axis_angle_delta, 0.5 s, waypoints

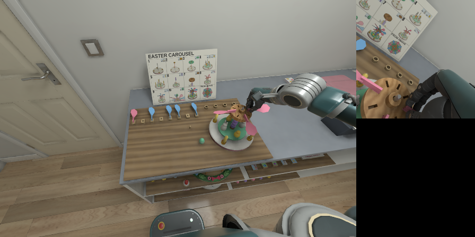R 466 -390 196, 6 -5 -100, 99 -8 6, 2, tips 15 37 125, 24 54 126, 7 55 126, -10 43 57, -22 42 52. Base. Camera 126 -18 619, 61 -9 -78, -15 -99 0

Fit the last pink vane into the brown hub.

position: 0.0 0.0 0.0; rotation: -0.62 0.52 0.58 0.2; gripper: 1.6; thumb: 0.0 -0.6 -0.1; index: 0.0 0.8 -0.1; middle: 0.0 0.7 -0.1; ring: 0.0 -0.2 0.4; little: 0.1 -0.1 0.2
base: 0.0 -0.1 0.0
